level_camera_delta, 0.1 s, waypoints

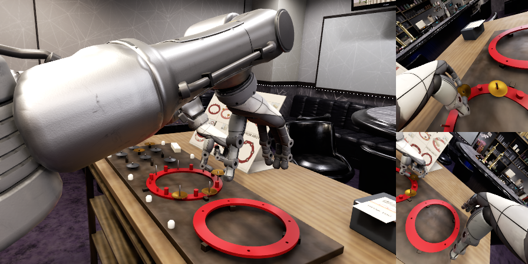R 103 185 508, 0 100 0, 80 0 59, 104, tips 9 -10 133, 25 112 135, 7 113 135, -11 113 131. L 70 321 826, -1 99 -14, -100 0 7, 18, tips 16 -27 122, 17 -74 124, 7 -48 68, -11 -46 60. Camera 376, 1 24 97, 100 -3 0

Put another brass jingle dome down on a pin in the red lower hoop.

R500500500 L501505500500501500486t501494498i501507498m500500500r500500500
